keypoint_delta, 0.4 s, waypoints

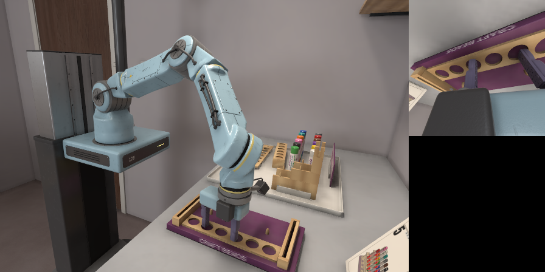R 73 352 446, 1 100 -1, -78 2 62, 66. Base. Camera 382, 1 28 96, 100 -4 0

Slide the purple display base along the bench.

R476502513480500477517499523 B500500500
